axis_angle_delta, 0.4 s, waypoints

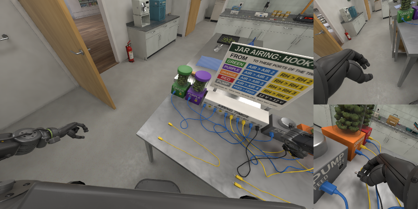R 368 -709 52, 33 -18 -93, -49 -87 -1, 8, tips 12 30 104, 19 50 106, 4 51 104, -8 35 47, -18 35 43. L 336 400 140, 3 -37 -93, -100 -8 0, 21, tips 12 -22 105, 20 -56 106, 5 -56 105, -8 -34 56, -18 -33 50. Base. Head 4 50. Camera 130 4 656, 64 4 -77, 7 -100 0

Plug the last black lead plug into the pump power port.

right position: 0.9 -0.3 -0.7; rotation: -0.81 0.08 -0.58 0.8; gripper: 0.0; thumb: 0.5 2.7 -1.3; index: -0.3 -1.7 -0.7; middle: 0.1 -1.1 -0.5; ring: 0.0 0.0 0.0; little: 0.0 0.0 0.0
left position: -0.1 0.0 0.0; rotation: -0.78 -0.62 -0.05 0.1; thumb: 0.0 0.0 0.0; index: -0.1 -0.1 0.0; middle: 0.0 0.0 0.0; ring: 0.0 0.0 -0.1; little: 0.1 0.0 -0.1
base: 0.0 0.0 0.0
